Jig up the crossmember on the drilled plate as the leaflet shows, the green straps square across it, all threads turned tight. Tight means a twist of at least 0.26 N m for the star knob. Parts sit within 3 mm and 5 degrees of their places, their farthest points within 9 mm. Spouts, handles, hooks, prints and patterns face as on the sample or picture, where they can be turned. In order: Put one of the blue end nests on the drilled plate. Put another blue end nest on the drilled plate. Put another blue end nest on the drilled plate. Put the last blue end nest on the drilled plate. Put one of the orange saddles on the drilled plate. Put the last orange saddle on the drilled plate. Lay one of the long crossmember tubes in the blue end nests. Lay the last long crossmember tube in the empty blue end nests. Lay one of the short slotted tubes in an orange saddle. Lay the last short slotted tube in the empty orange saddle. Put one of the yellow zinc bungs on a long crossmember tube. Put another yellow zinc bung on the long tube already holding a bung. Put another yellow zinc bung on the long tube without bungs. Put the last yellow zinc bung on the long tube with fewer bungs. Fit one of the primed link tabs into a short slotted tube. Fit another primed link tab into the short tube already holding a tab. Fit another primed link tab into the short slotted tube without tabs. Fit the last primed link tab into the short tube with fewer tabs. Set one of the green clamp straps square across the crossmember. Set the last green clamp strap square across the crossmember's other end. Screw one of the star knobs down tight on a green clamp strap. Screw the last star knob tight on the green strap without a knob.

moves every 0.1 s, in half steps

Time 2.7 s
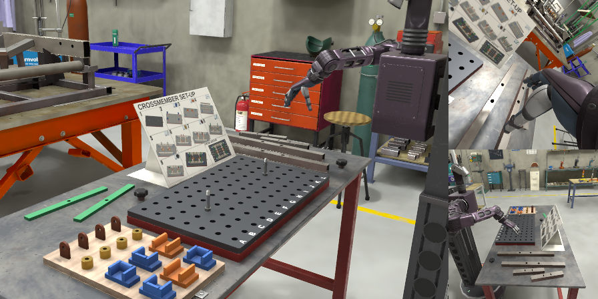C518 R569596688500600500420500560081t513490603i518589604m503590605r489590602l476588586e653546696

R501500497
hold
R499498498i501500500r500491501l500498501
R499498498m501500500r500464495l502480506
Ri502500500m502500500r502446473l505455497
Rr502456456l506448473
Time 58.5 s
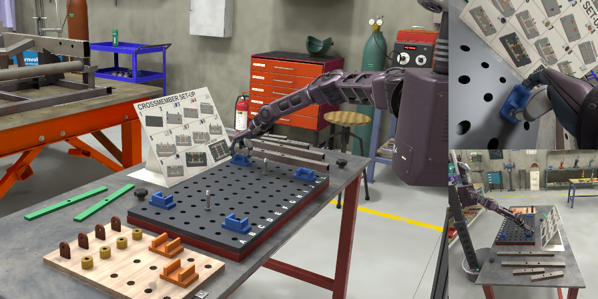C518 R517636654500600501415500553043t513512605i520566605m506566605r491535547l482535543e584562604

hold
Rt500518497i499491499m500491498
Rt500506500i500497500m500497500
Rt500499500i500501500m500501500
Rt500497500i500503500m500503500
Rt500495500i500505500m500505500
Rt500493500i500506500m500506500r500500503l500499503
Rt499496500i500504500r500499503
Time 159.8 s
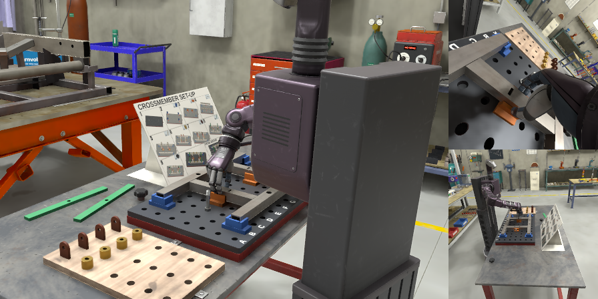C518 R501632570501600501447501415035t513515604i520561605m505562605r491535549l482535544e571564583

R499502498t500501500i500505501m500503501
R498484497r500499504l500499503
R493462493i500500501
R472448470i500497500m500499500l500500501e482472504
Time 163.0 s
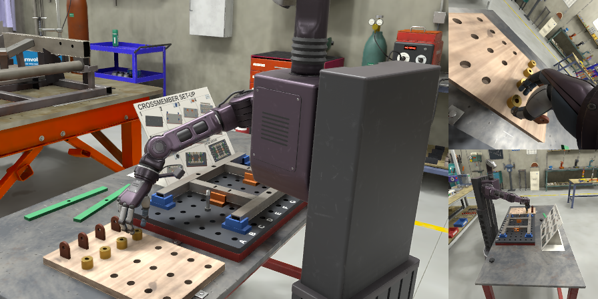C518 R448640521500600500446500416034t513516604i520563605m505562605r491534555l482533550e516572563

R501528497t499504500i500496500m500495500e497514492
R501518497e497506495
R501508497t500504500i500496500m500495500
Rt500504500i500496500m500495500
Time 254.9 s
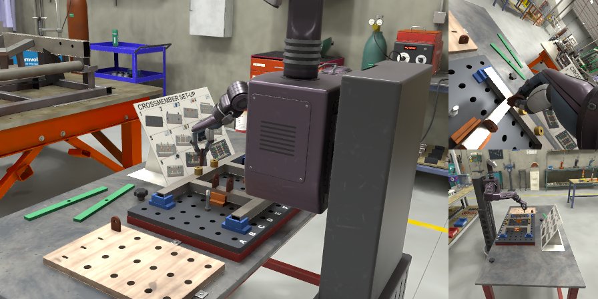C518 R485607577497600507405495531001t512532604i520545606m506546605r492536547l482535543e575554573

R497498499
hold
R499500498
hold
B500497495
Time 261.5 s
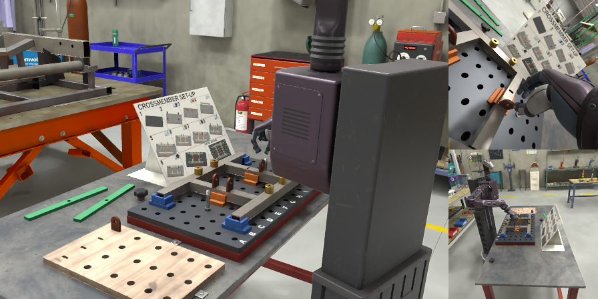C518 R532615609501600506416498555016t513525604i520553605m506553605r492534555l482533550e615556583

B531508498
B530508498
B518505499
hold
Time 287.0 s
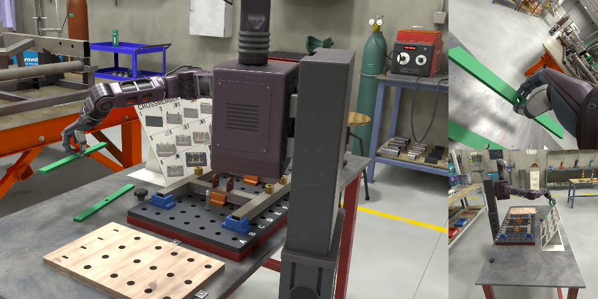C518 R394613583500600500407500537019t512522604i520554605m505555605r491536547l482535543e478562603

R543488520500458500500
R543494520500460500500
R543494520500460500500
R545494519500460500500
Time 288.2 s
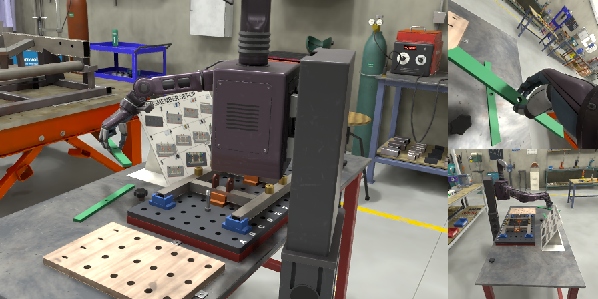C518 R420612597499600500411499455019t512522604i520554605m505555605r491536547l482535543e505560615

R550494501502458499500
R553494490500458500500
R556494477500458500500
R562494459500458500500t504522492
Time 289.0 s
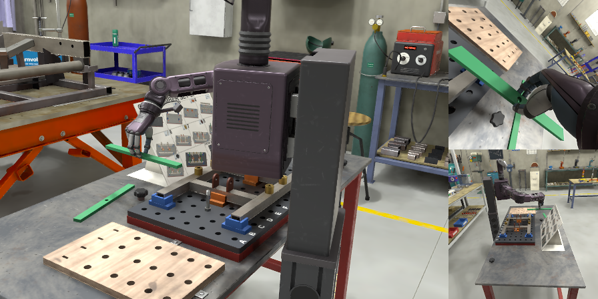C518 R442612583500600500447499415019t513523604i520554605m505555605r491536547l482535543e517559616

R557498417500472500500
R549500427500478500500
R544502435499480498500
R538506443499482498500
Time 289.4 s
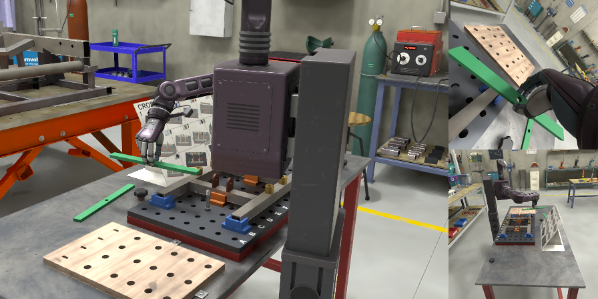C518 R452613569499600500462500407019t513523604i520554605m505555605r491536547l482535543e519559617

R531512452499484498500
R521520466500490500500
R513522480500494500500
R505516490t502521493m499490495
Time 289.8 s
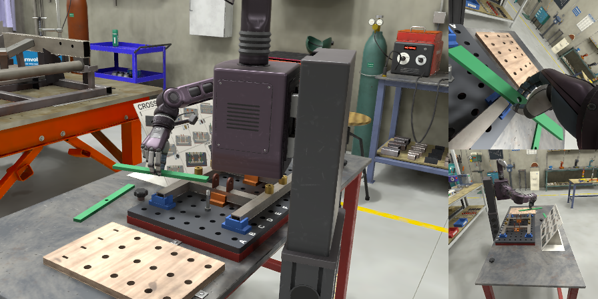C518 R457617562500600500470499405019t513523604i520554605m505555605r491536547l482535543e518561616

hold
hold
hold
B499500499
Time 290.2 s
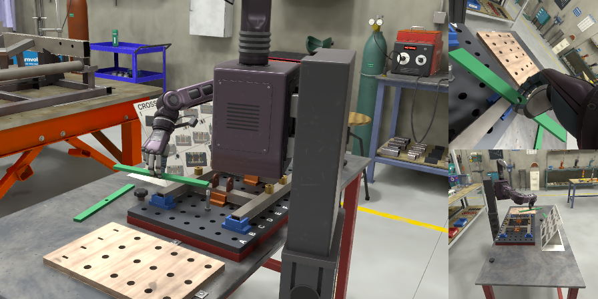C518 R457618562500600499470499404019t513522604i520554605m505554605r491536547l482535543e518561616

B494504490
B485511473
B474519455
B467525443
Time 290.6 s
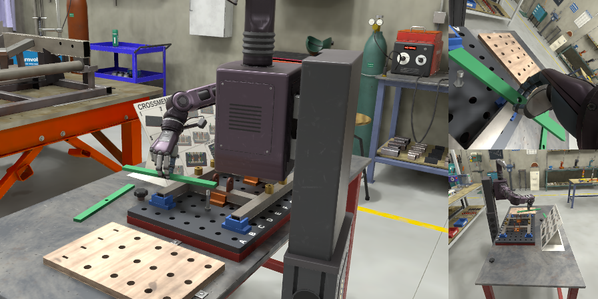C518 R466619562500600499464499407019t513522604i520554605m505554605r491536547l482535543e531561611

B465527438
B467526441
B473520452
R495498503 B481514467
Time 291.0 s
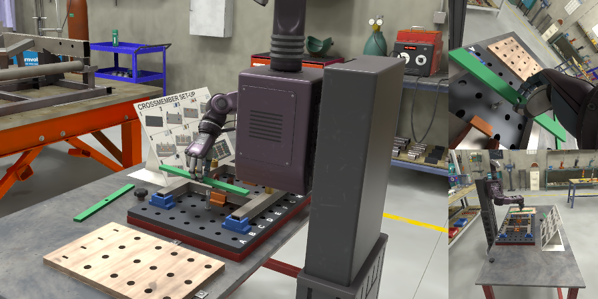C518 R489618555500600500448500414019t513522604i520554605m505554605r491536547l482535543e560561594

Rt501522492m500491496 B492506485
hold
hold
hold
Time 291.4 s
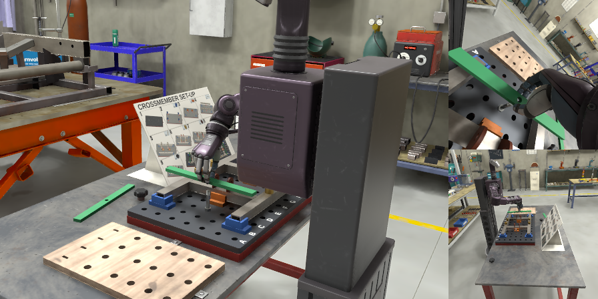C518 R491618555500600499446499416019t512523604i520554605m505554605r491536547l482535543e564561591

hold
hold
hold
hold
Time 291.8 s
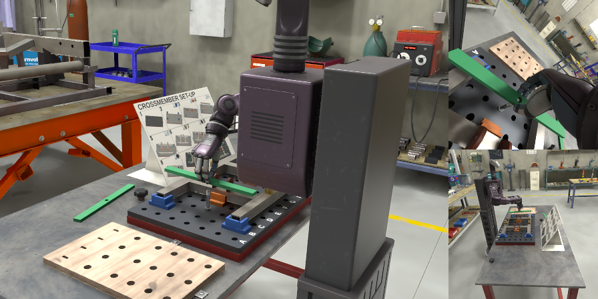C518 R491618555500600499446499416019t511523604i520554605m505555605r491536547l482535543e564561591

hold
R501504497
R501512494
R501516494
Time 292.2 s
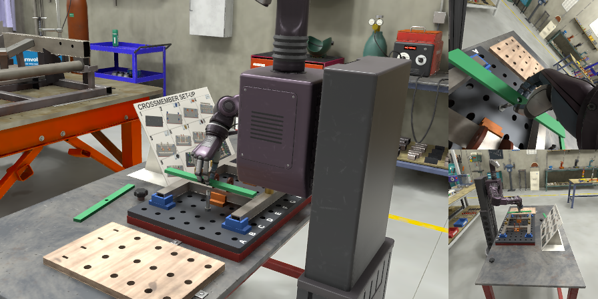C518 R491620555500600499446499416019t511523604i520554605m505555605r491536547l482535543e564562591

R500512496
R501506497
R501502497
hold
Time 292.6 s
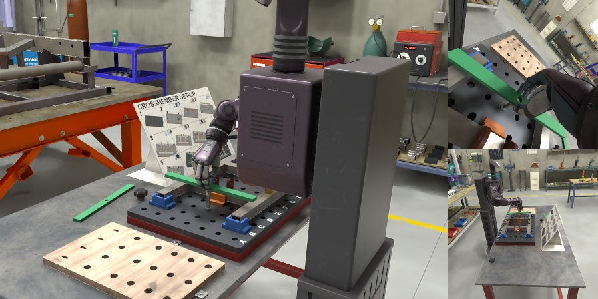C518 R491622554500600499446499416019t511523604i520554605m505555605r491536547l482535543e564563591

hold
R498496497
hold
hold
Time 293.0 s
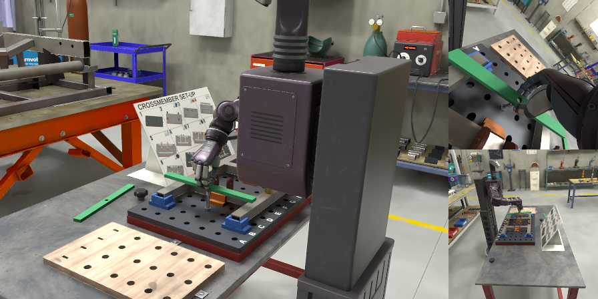C518 R491622554500600499446499416019t511523604i520554605m505555605r491536547l482535543e563563591

hold
R502498499500498500500
R500502500
R499506498
R498508497
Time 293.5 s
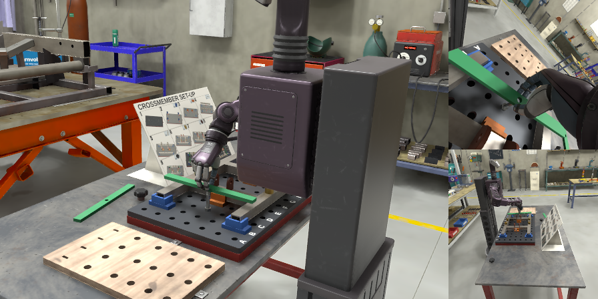C518 R491624555500600499447499415019t511523604i520554605m505555605r491536547l482535543e563563591

R501510497t504521492
R501514497
R501516497
R499516498
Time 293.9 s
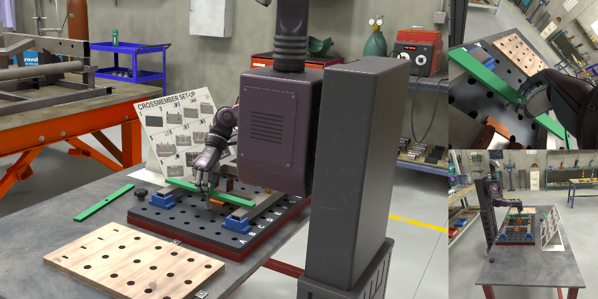C518 R491627554500600499447499415019t513523604i520554605m505554605r491536547l482535543e562565591

R499510498
hold
hold
R501500497t501516495i499491497m500493497
Rt500506499i500497499m500498499
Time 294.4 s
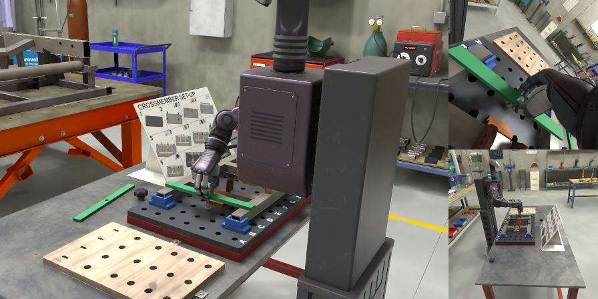C518 R491629555500600499447499415020t513522604i520554605m505555605r491536547l482535543e562565591

R501500497t500499500i500501500m500501500
Rt500497500i500503500m500503500
Rt500496500i500505500m500505500
hold
Ri500504500r500500501l500500501
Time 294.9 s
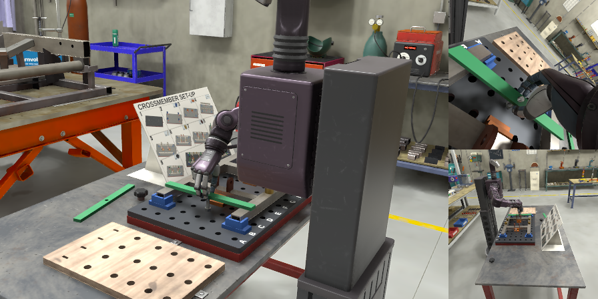C518 R491629555500600499447499415029t512518604i520559605m505559605r491536547l482535543e562565591

Rr500499503l500498502
R499496498t500499500i500503500m500502500l501497503
R498478501i500502500r500499505l500499503
R497456507500502500500i500501500l501500502
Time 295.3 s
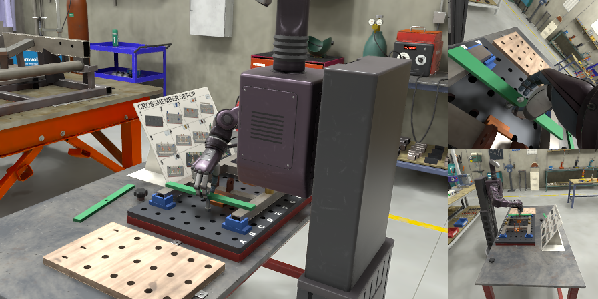C518 R491628555500600499447499415032t512517604i520562605m505561605r491535550l482533546e562565591

R489436528500510500500r500500503l500500502
R481430552500518500500
R471444577500526500500r500500502l500500501
R463466596502532499500l501500501
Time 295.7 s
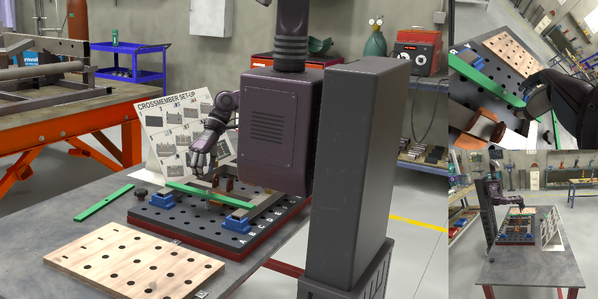C518 R488616564500600499438499421033t512517604i520562605m505562605r491535554l482533548e565561591

R461486607502536499500l501500501
R461496607502536499500l500500501
R459500608501536502500r500499501l500500502e473500505
R457500605503538501500l500500501e468498506
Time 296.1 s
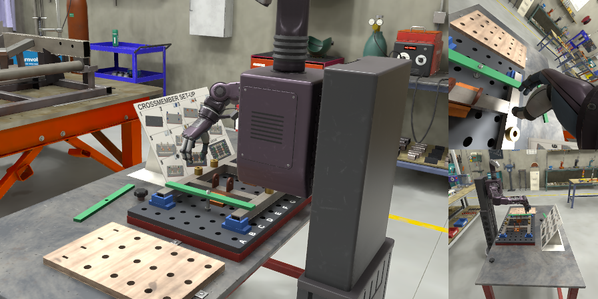C518 R480614586500600499421499439033t512517604i520562605m505562605r491534555l482533549e561560592

R451500595503538501500
R442500581502540499500
R431500560502540499500
R425500542503542501500
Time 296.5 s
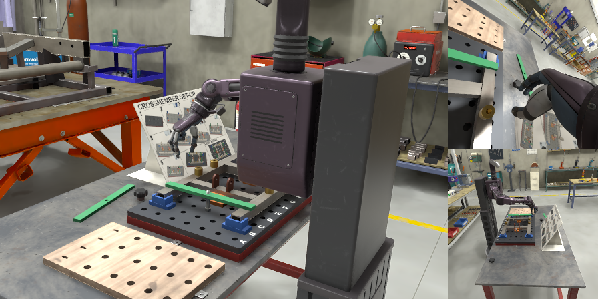C518 R469614602500600499408500462033t512517604i520562605m505562605r491534556l482533550e552561593

R416500520503542501500
R410500500503542501500
R402500476503540501500e424492496
R399500459503540501500
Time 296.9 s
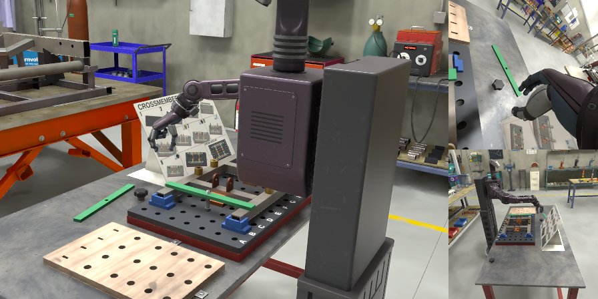C518 R452614604501600499401501489033t512517604i520562605m505562605r491534556l482533550e538561592

R395500445503538501500
R396500440501536502500
R397502437501536502500
R402512438501536502500
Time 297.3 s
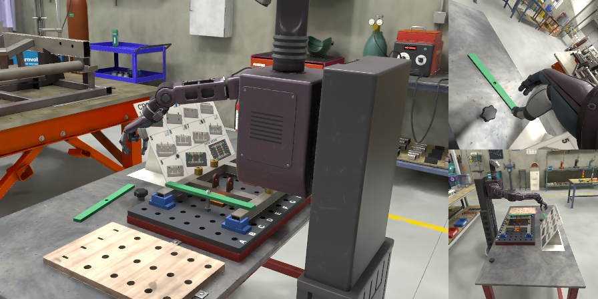C518 R434614595500600500401500512033t512517604i520562605m505562605r491534556l482533550e521561588

R413536444503532501500
R425562452502526499500
R447586465500520500500e433542450
R466598476501514502500e453548454
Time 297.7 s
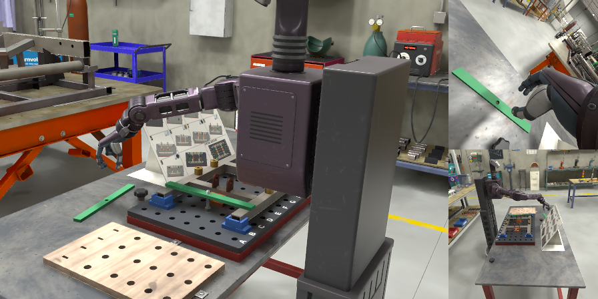C518 R416625585501600500406501533033t512517604i520562605m505562605r491534556l482533550e504566578

R485592488
R495578492
R500558496
R501540497
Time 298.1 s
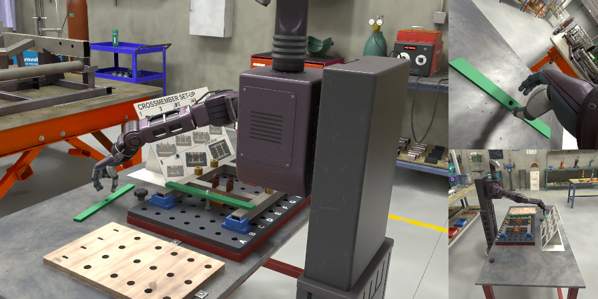C518 R414641583500600500407500536033t512517604i520562605m505562605r491534556l482533550e499575572

R501522497
hold
R501502497
R501500497500502500500
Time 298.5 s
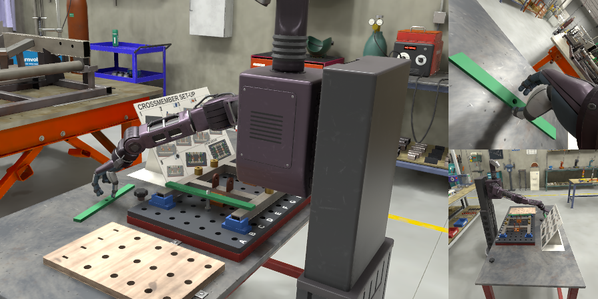C518 R414644583500600500407500536033t512517604i520562605m505562605r491534556l482533550e499577571

hold
hold
hold
R501510497
R501518497
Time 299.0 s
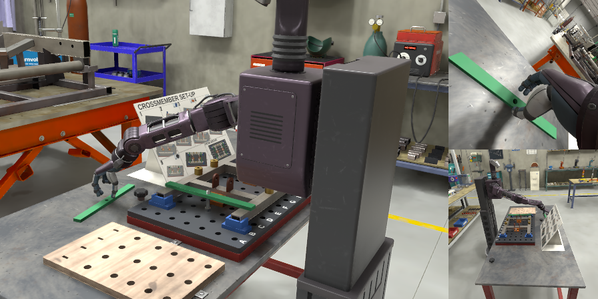C518 R414644583500600500407500536033t512517604i520562605m505562605r491534556l482533550e498577570

R501522497500502500500
R499518498t500504500i500494500m500496500
R502512499
R502506499t500504500i500494499m500496500
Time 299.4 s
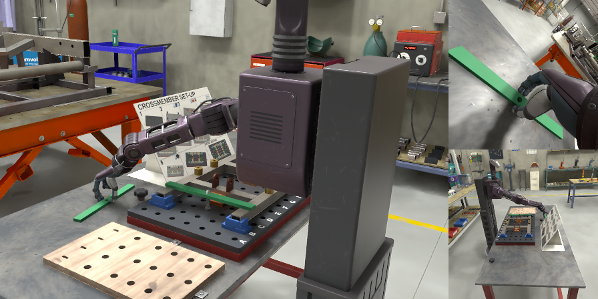C518 R414649583500600500407500537027t512519604i520558606m505559605r491534556l482533550e498580568

R501502497t500504500i500494499m500496500
Ri500499500m500496500
Rt500499500i500501500m500496500
Rt501500500i499500500m500501500
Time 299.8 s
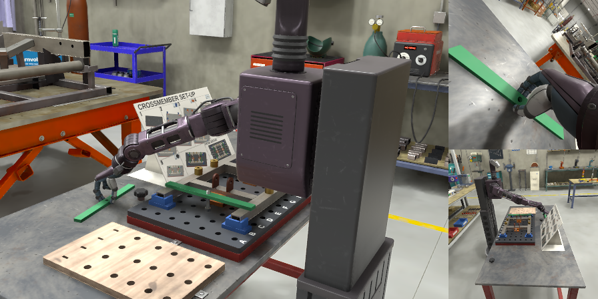C518 R414649583500600500407500537022t512521604i520556605m505556605r491534555l482533550e497580568

Rt501509498i499495499m500497499r500500499
Rt502518495i499491498m500493497r500500497l501500498
Rt503523493i499489497m499490496
Rt502521493
R501492497t502521493i499489497m499490496r500500498l501500498
R501484497r500500498
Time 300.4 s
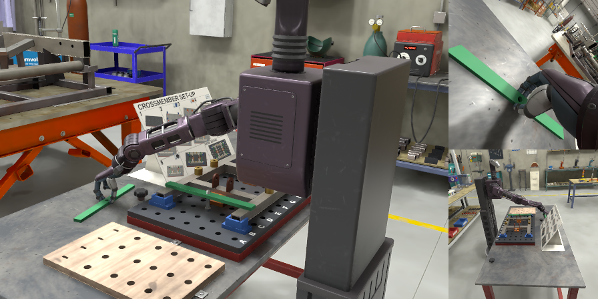C518 R414649583500600500407500537019t512523604i520555605m505555605r491534553l482533548e498580568

R501474497r500500498l500500498
R501466497
R501472497r500500498l500500498
R501478497
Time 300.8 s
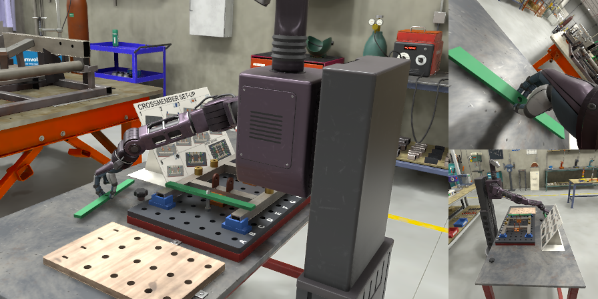C518 R414645583500600500407500537019t512523604i520554605m505555605r492533550l482533545e499577570

R501488497
Rr500501498l500501499
hold
R501488497
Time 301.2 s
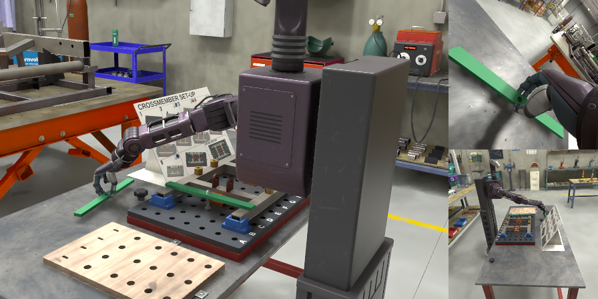C518 R414644583500600500407500537019t512523604i520554605m505555605r492534548l482534544e499577571

R501474497
R501456497i498489496r500501499l500501499
R502442496500498500500e508466521
R501426494e510458524
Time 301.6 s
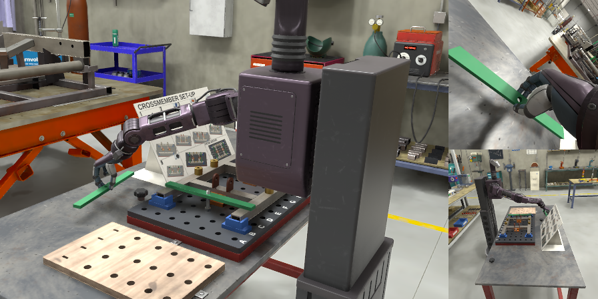C518 R414636583500600500407500537019t512523604i520554605m505555605r492535547l482535543e500574573

R503416493500496500500e513454525
R505404490500492500500e516450525
R509392485500488500500e517442527
R514392477500480500500e521442527
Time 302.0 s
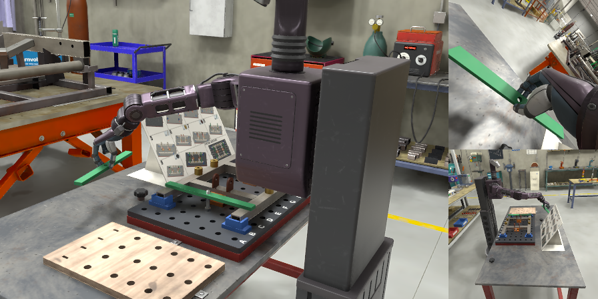C518 R415621582500600500405500532019t512523604i520554605m505555605r492535547l482535543e503564578

R520406468500472500500
R525430461500466500500
R527460457500462500500
R526482455500460500500
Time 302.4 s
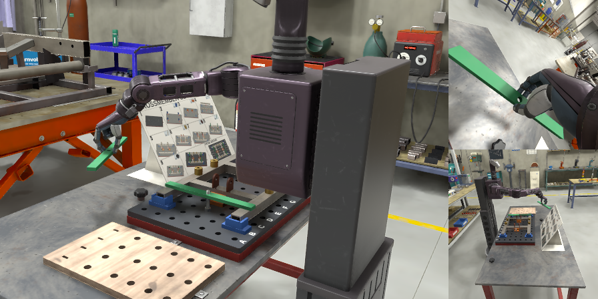C518 R419607575500600501401500511019t512523604i520554605m505555605r492535547l482535543e509557583

R525492456499460498500
R527496457497460499500
R526496455498460501500
R527496457500460500500
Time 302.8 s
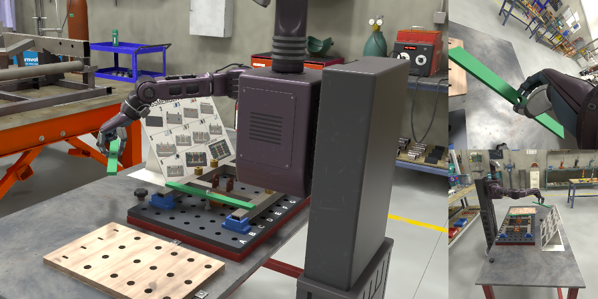C518 R424607567500600500401500484019t512523604i520554605m505555605r492535547l482535543e512558585

R527496457500460500500
R527494457500460500500e507504503
R526494458500462500500e507500503
R525496461500464500500e504498502
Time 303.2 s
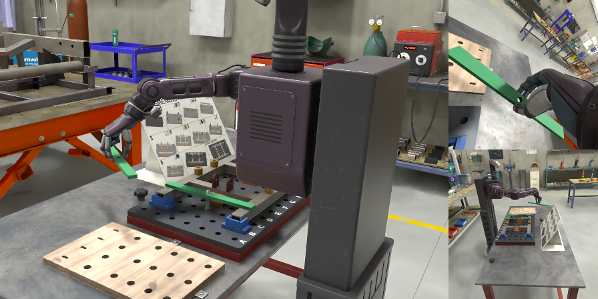C518 R430607558500600500411500455019t512523604i520554605m505555605r492535547l482535543e514559585

R523498465499468498500
R519498467499470498500
R519500469500474500500
R516504473500476500500
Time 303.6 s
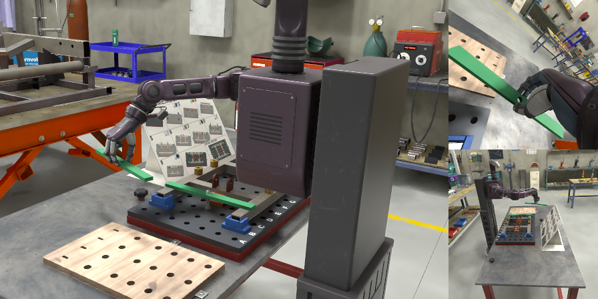C518 R434608552500600500421500438019t512523604i520554605m505555605r492535547l482535543e514560585

R516506476500480500500
R511514479500484500500
R508522486500490500500
R505522492500494500500
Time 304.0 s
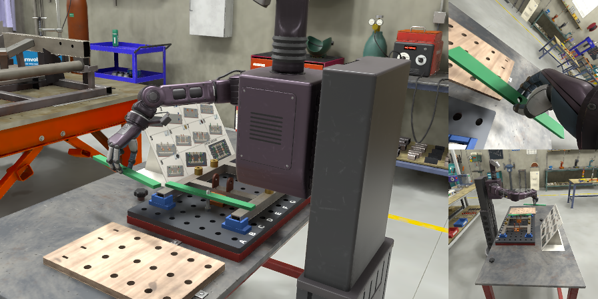C518 R435612550500600500428500431019t512523604i520554605m505555605r492535547l482535543e514563585

hold
hold
hold
hold
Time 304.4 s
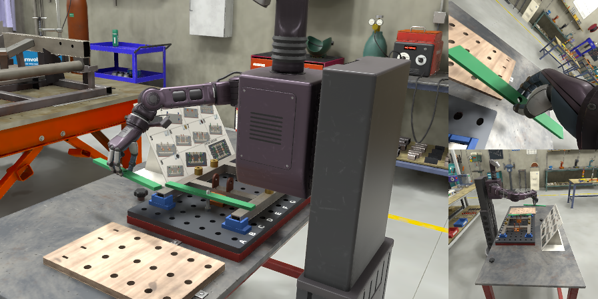C518 R435613549500600500429500430019t512523604i520554605m505555605r492535547l482535543e514564585

B500496498
B499488495
B497479492
B496470489
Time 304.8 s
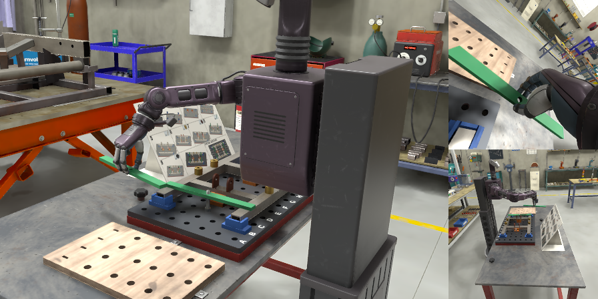C518 R440613556500600500427500431019t512523604i520554605m505555605r492535547l482535543e518564589

B495463486
B494457484
B493451481
B493445479
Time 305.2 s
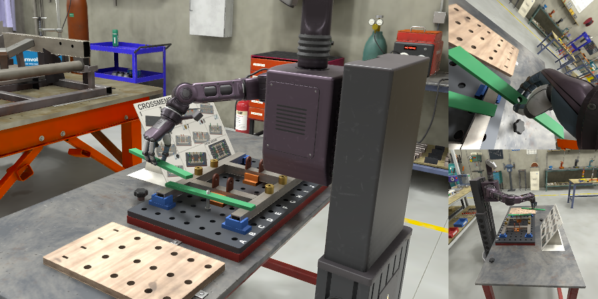C518 R458613575500600500424500435019t512523604i520554605m505555605r492535547l482535543e536564603

B492441478
B492438477
B491438476
B491437475
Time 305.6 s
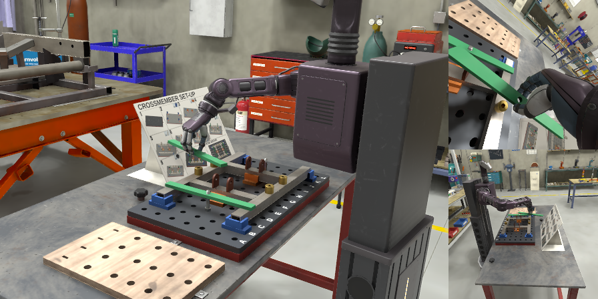C518 R483613602500600500419500441019t512523604i520554605m505555605r492535547l482535543e562564623

B491438476
B492439477
B492444479
B493448480
